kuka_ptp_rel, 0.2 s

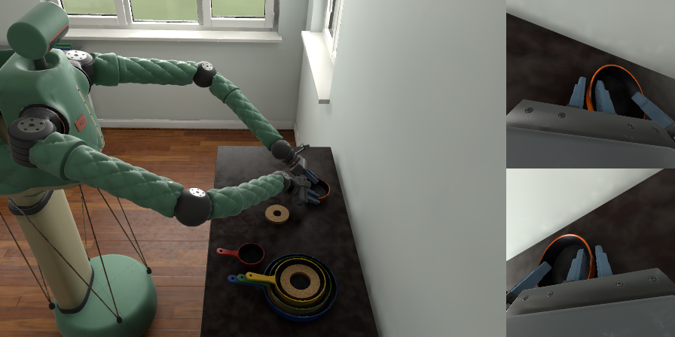R joints 78 23 -106 72 -157 40 106, 1062 -63 29, 80 10 -59, -9 -95 -29, 19. L joints 78 24 -107 68 -148 24 88, 1078 64 27, 75 -31 -59, -16 -95 28, 20. Torso joints 828. Camera 709 -1316 1267, 5 76 -65, 100 -5 2

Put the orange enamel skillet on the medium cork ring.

R: PTP_REL {A1 -0.03, A2 -0.09, A3 -0.03, A4 -0.25, A5 0.15, A6 -0.16, A7 -0.13}
R: GRIP(0.2)
L: PTP_REL {A1 -0.09, A2 -0.13, A3 -0.04, A4 -0.25, A5 0.08, A6 -0.14, A7 -0.07}
L: GRIP(0.0)
